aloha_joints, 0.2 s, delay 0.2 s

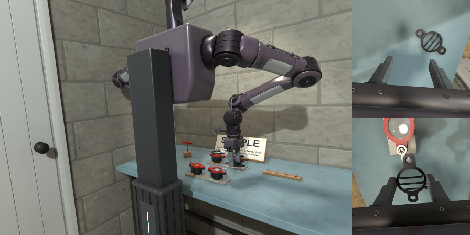R joints 68 42 -114 123 -65 -35 77, 253 -138 105, 0 0 -100, 100 0 0, 54. L joints 71 82 -124 127 -45 -31 33, 223 306 98, 0 0 -100, -100 -1 0, 65. Torso joints 883. Base. Camera -600 -560 439, 74 67 -11, 66 -75 -7
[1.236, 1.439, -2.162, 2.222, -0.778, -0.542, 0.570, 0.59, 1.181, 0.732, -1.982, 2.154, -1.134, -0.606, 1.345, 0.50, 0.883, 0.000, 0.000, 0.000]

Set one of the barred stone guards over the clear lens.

[1.221, 1.691, -2.129, 2.083, -0.717, -0.357, 0.220, 0.59, 1.147, 0.408, -1.936, 2.051, -1.267, -0.591, 1.623, 0.45, 0.884, 0.000, 0.000, 0.000]
